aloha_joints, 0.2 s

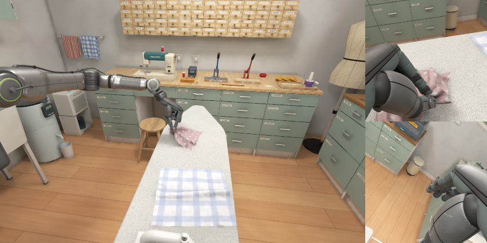R joints 121 7 35 13 -115 27, 709 45 1567, 0 0 -100, 100 0 0, 114, tips 18 -13 147, 25 124 148, 5 125 149, -15 125 145, -33 123 122. L joints -4 77 82 109 -49 -5, 528 672 964, 5 -47 -88, -99 -14 1, 0, tips 18 -46 149, 19 -63 150, 7 -53 75, -12 -51 66, -26 -49 61. Torso joints 772. Camera 686 -169 1469, -11 87 -48, 99 14 1
[-0.078, 1.348, 1.425, 1.899, -0.853, -0.085, 0.00, 0.018, -0.046, 0.149, 0.019, -0.063, 0.150, 0.007, -0.053, 0.075, -0.012, -0.051, 0.066, -0.026, -0.049, 0.061, 2.110, 0.118, 0.618, 0.235, -2.007, 0.470, 1.00, 0.018, -0.013, 0.147, 0.025, 0.124, 0.148, 0.005, 0.125, 0.149, -0.015, 0.125, 0.145, -0.033, 0.123, 0.122, 0.772]

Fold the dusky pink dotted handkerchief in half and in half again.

[-0.081, 1.342, 1.329, 2.127, -0.935, -0.279, 0.00, 0.019, -0.064, 0.143, 0.022, -0.046, 0.143, 0.007, -0.053, 0.075, -0.012, -0.052, 0.066, -0.025, -0.049, 0.061, 2.109, 0.118, 0.620, 0.234, -2.008, 0.469, 1.00, 0.018, -0.013, 0.147, 0.025, 0.124, 0.148, 0.005, 0.125, 0.149, -0.015, 0.125, 0.145, -0.033, 0.123, 0.122, 0.772]
